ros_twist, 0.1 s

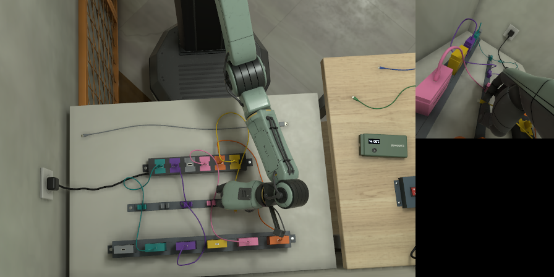R 685 29 877, 6 -3 -100, -20 -98 2, 0, tips 22 47 128, 25 65 130, 8 54 75, -15 64 117. Base. Camera 756 -61 2269, -20 2 -98, 6 100 0

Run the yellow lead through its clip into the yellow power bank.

twist: {linear: {x: 0.021, y: 0.003, z: -0.049}, angular: {x: 0.00, y: 0.00, z: 0.00}}
gripper: {position: 0.000}
thumb: {thumb_x: 0.000, thumb_y: 0.000, thumb_z: 0.000}
index: {index_x: 0.000, index_y: 0.000, index_z: 0.000}
middle: {middle_x: 0.000, middle_y: 0.000, middle_z: 0.000}
ring: {ring_x: 0.000, ring_y: 0.000, ring_z: 0.000}
cmd_vel: {linear: {x: 0.000, y: 0.000}, angular: {z: 0.00}}
